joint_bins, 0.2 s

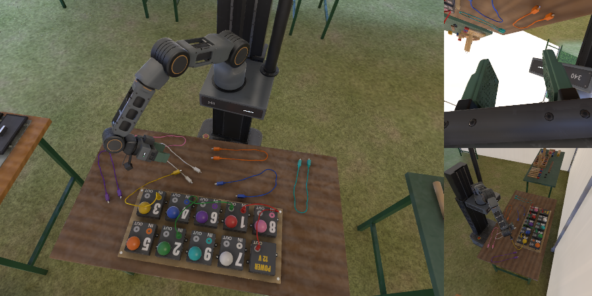R joints 30 61 69 28 95 -2, 497 -148 178, -31 73 -61, -68 -62 -39, 56. Torso joints 563. Base. Camera 952 184 1058, -52 -11 -84, -27 96 3

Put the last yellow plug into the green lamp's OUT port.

123 156 97 120 149 164 152 128 128 128 128
